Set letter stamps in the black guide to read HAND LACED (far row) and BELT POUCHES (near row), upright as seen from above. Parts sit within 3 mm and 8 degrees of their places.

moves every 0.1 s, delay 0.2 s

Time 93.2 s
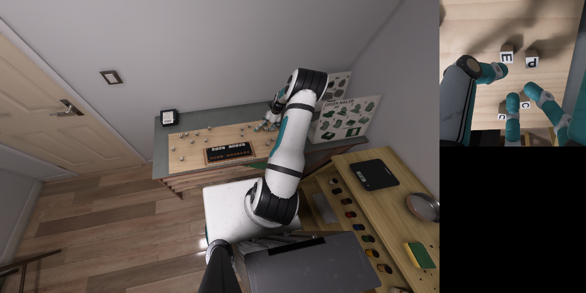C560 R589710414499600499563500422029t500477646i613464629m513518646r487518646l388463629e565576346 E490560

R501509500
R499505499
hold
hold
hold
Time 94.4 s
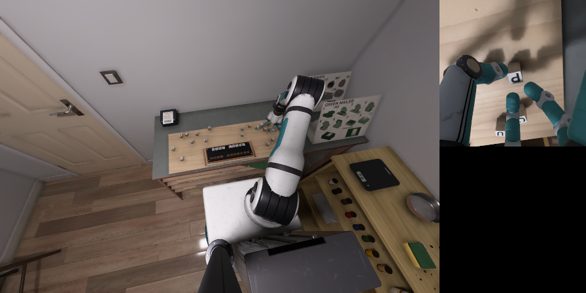C560 R594715417500600500553500415029t500477646i613464629m513518646r487518646l388463629e568582348 E490560

R503502499500499500500
R506506499t500501500m499499500
R505510499t500502500r500499500
R502511500t500503499i498500502m498498499r501498499l501501501
R500509499t500500501i499500500m499499500r500500501l499500500
R500504499t500503501m498497501r502498501
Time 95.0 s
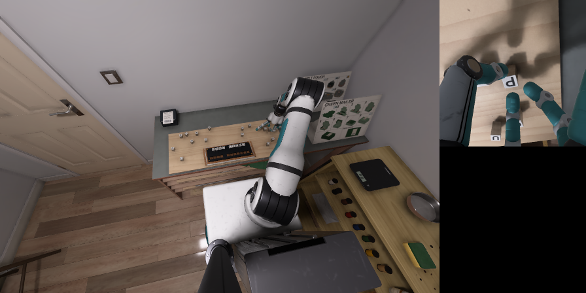C560 R595718417500600500553500415028t500478646i613464629m513518647r487518646l388463629e569585348 E490560

Rt500506501m496494501r504495501
R499500499t500505500i502499498m497496500r506492500
Rt500506499m496495499r504495499
Rt500502499m499498499r501498499
R500497499t500506497i502500498m497496498r502496497l502501502
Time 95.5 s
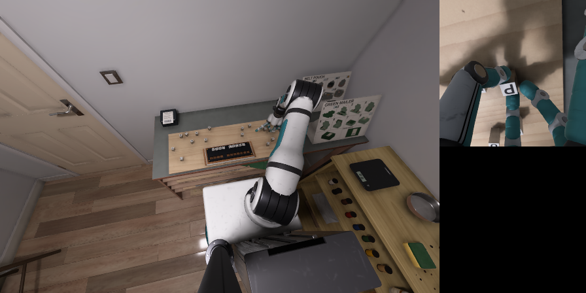C560 R595721417500600500553500415018t500483647i609465633m509513647r490514647l387463629e569587349 E490560

R500494499t500509495i498501501m496494496r504493495l505502505
R500485499t500507496i495502504m497495497r503494496l506502505
R499476499500499500500i494502505l506502505
R495470497500495500500i496501503l506502505
R489469492500489500500t500508496m497496497r504493496l506502505
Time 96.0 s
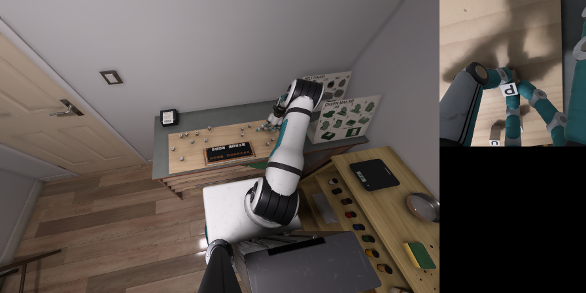C560 R595719417500600500553500416014t500485646i605466636m508511646r491514647l391465632e569585348 E490560

R480475486500479500500i499500501m496495497r504492496l506502505
R472484480500469500500t500509495m496495496r505491495l506502504
R464493475500461500500l503501502
R459497472500455500500l502500501
R457499470499453500500m497495497l503501502
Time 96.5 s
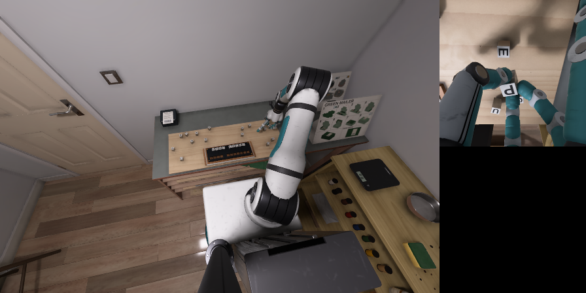C560 R588706412500600500576500435014t500485646i600467640m507510646r490513647l399468639e564571343 E490560

R457499470499453500500
R457499470500453500500
R457499470500453501500
R458499470499453501500
R458499471499453500500
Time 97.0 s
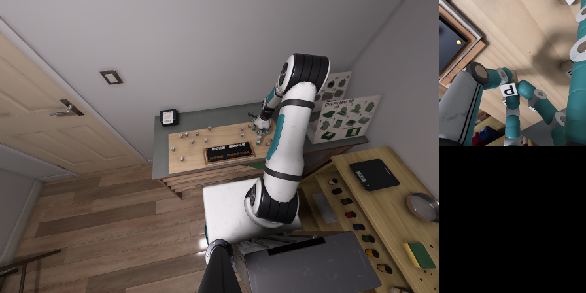C560 R565705397501600500599499515013t500485646i600467640m508510645r490513647l403469642e553559339 E490560

R458499471500453500500
R458499470500453501500
R458499470500453501500t500509495i499501501m496496498r504491495
R458499471500453500500
R458499470500453500500
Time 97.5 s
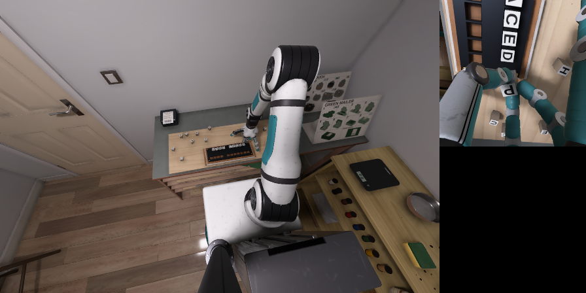C560 R542705382500600500552500585013t500485646i600467640m508510645r490513647l404469642e541552334 E490560

R459499471499454501500
R463501473499458501500
R468502477500464500500
R478505484500474500500
R487508490500484501500
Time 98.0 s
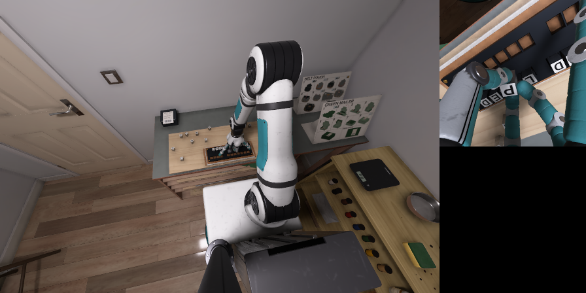C560 R520706367500600500470500595013t500485646i599468640m507510646r490513647l404469642e528549329 E490560

R495512496500493501500
R499515498
R501513499
R501508499500500500500
hold
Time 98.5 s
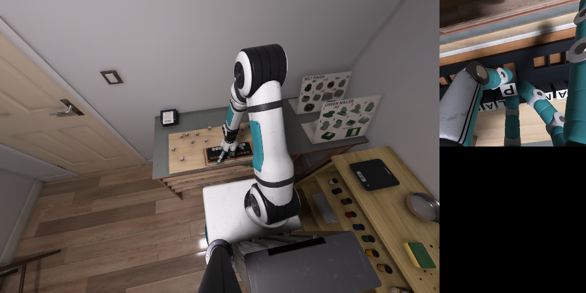C560 R513711362500600500445500584013t500485646i599468640m507510646r490513647l404469642e522552331 E490560

R501500499
hold
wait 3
R503499500
hold
hold
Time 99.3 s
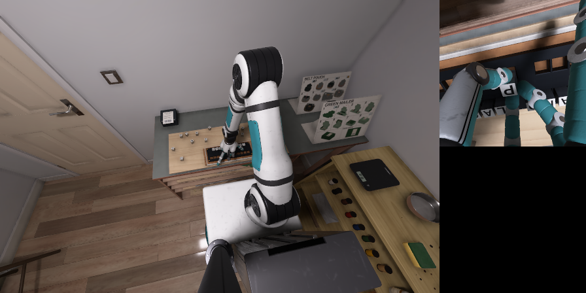C560 R513714362500600500445500584013t500485646i599468640m507510646r490513647l404469642e521554333 E490560

hold
R500500498500498500500
R500501497500497500500
R500501498
R501501499
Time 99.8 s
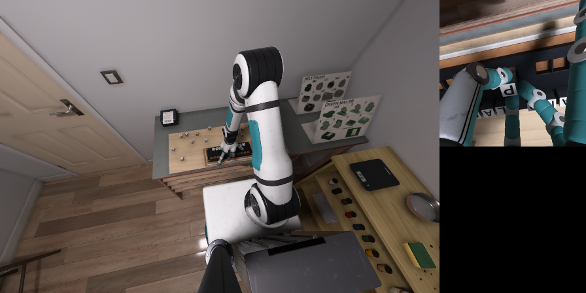C560 R513714362500600500444500583013t500485646i599468640m507510646r490513647l404469642e522554333 E490560

hold
R501501499t499509495m498496497r506491494
R501502499
R501503499
hold
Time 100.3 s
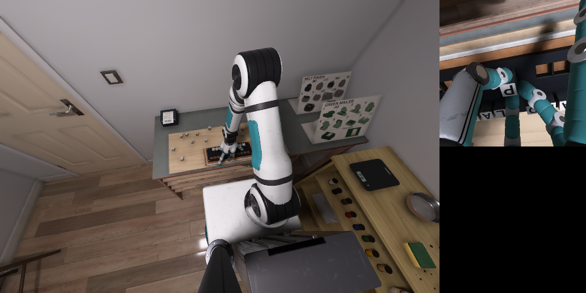C560 R513715362500600500443500582013t500485646i599468640m507510646r490513646l404469642e521554333 E490560

R501500499
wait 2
R501501499
R501503499t499507496m498497498r504493496
R501503499t500502499m499499500r501497499
R501502499t500499500m500501500r500501500
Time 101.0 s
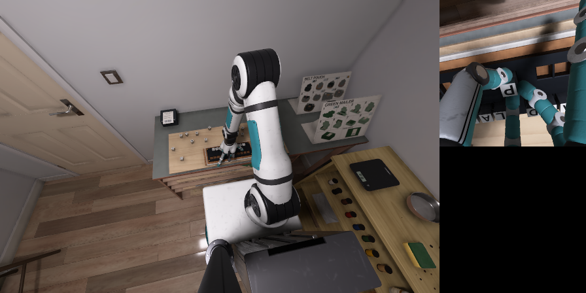C560 R513716362500600500443500582013t500485646i599468640m507510646r490513646l404469642e521555334 E490560

R501500499
R501498500t500499500m501501500r500500499
R501494500t500499500r500500499
R501491500t500497500m502502500r498502500
R501486499t500494500i504498497m504505500r497504500l495498496
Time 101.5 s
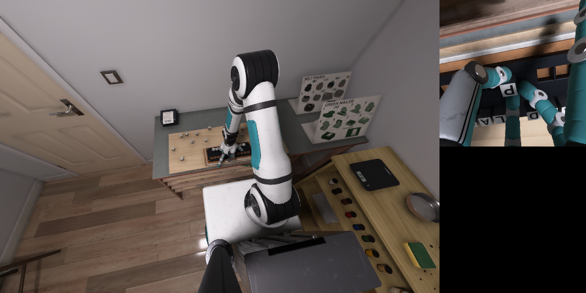C560 R513717362500600500443500582017t500484646i599468640m508512646r489515647l404469642e521556335 E490560

R500482499t500495500i506498496m504506500l491497493
R495484500500497501500m504505501r499502500l490497493
R488489501500492500500i508497493l489496491
R475493503500485500500l492497493
R463495505500478500500l494498495
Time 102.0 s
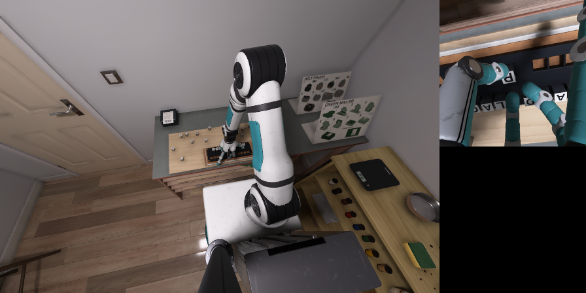C560 R512710362500600500442500581028t500478647i603467638m512517646r487518646l397467637e522551330 E490560

R454498507500472500500
R448499508500469500500
R445499507500468501500
R445499507500468501500i503499497
R446499508500467501500i504499497
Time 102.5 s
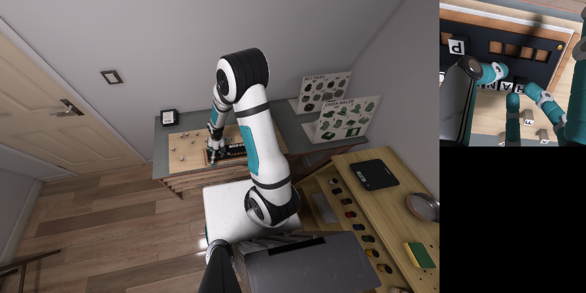C560 R492708365501600500413501550029t500478647i606465635m513518647r487518646l387463629e510553328 E490560

R445499508500467501500
R445499508500468501500
R445499507500468500500i504499497
R446499508500467500500i504499496
R446499508500467501500i504499496
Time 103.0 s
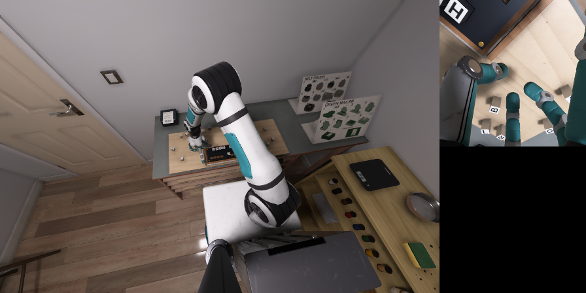C560 R462708370500600500400500492029t500478647i608465634m513518647r487518646l387463630e496560326 E490560

R446499508500468501500
R446499507500468501500
R451501506500471501500
R458504506501475501500
R471509504501482501500
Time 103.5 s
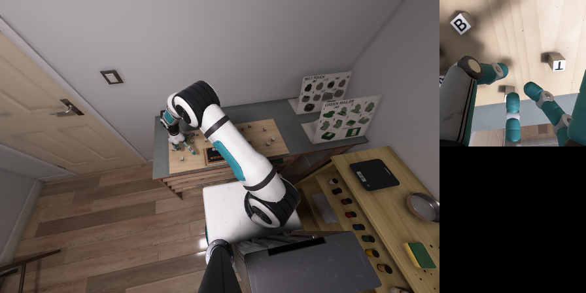C560 R432708375501600500423500436029t500478647i613464629m513518647r487518646l387463630e483573325 E490560

R483513502500489501500
R493512501
R499509500
R501504499
hold
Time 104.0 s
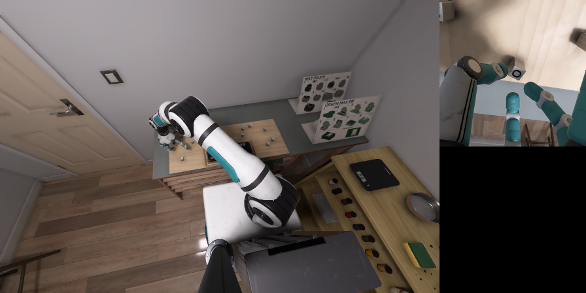C560 R418714377500600500445500417029t500478647i613464629m513518647r487518646l387463630e477585326 E490560

hold
R501503498
R501507497t500502500m499498500r501499500
R501510497t500501500m499499500r500499500
R501511498t500504498i498501502m497496498r502497498l501500501
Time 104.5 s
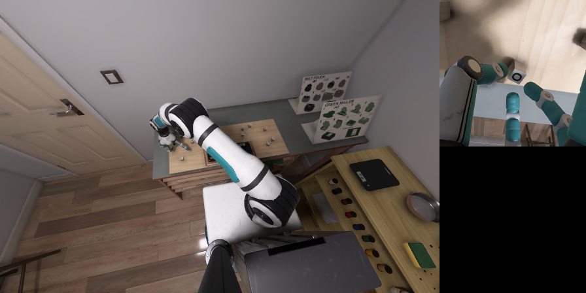C560 R417716377500600500444500417029t500478647i613464629m513518647r487518646l387463630e476586326 E490560

R501508499t500502500i500499500m498498500r501498500l500500499
R501504500t500505500i500499500m497496500r503496500
Rt500507501i501500499r504494501
Rt500504500m497496500r502497500
Rt500499500m500499500r503496500
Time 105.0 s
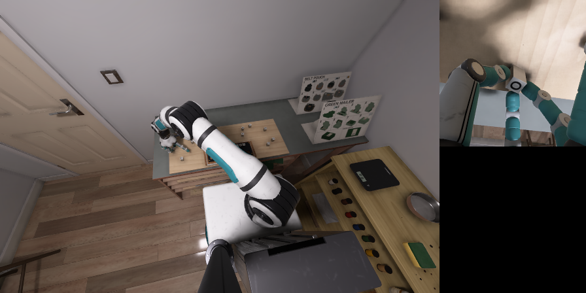C560 R417721376500600500444500417020t500482646i613463629m510515647r489515646l390464632e476590326 E490560

Rt500502498m499497498r501499499
R501497499t500507497i497501503m497495497r503497498l498499498
R501493499t500511495i494502505m495493496r504495496l501500501
R501485499l504501503
R502477499t500506497i494502505m496494497r502496498l505502504
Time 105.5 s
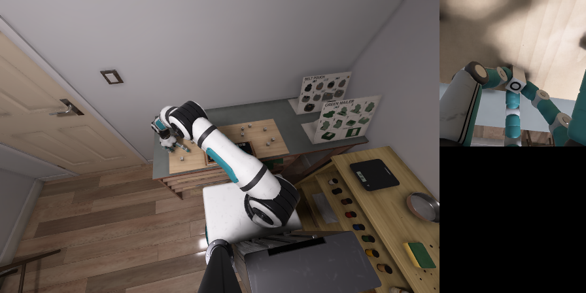C560 R417720376500600500444500417015t500485646i612464630m510514647r492511646l392465633e476590326 E490560

R508470498500504500500i494502505m496493496l505502504
R516469497500511500500t500507497i494502505m496492496l506502504
R529475496500521500500t500508496i494502504m495491495r503495497l506502504
R541484495500531500500t500509495i493502504r504495497
R552492494500539500500i493502504l505502503
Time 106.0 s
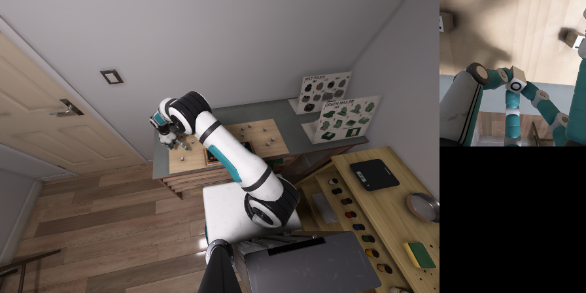C560 R422708376500600500435500424014t500485646i603467638m509514647r492511646l399467639e479579325 E490560

R559497493500544500500i493502504
R562499492500546499500i493502504l504501502
R562499492499547499500i494502503l503501502
R561499492499547500500
R561499492500547500500l503501501
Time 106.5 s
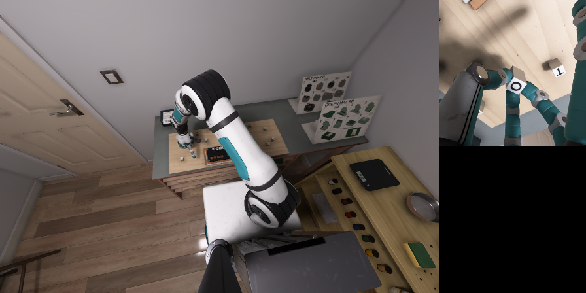C560 R450705372500600500401500490013t500486646i592470644m509514647r492510646l406469643e491563324 E490560

R562499492500547499500l501500500
R562499492500546499500
R561499493500546500500l502501501
R561498493500547500500
R562499492500547500500
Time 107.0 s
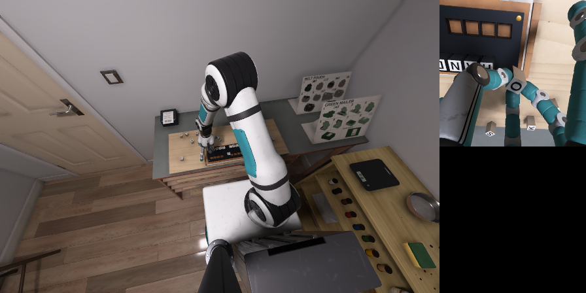C560 R483705368500600500428500569013t500486646i590471645m509514647r492510646l408470644e506554326 E490560

R561499492500546499500
R555500493499541499500
R547502494500535500500
R533505496500526500500m495490494l501500500
R521508497500516499500
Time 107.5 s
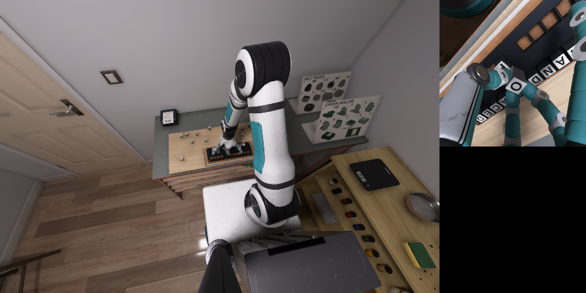C560 R513706364499600500501500600013t500486646i590471645m509514647r492510646l410471645e522549328 E490560

R510513499500507499500
R503515499
R500513499
R500508499
R501503499
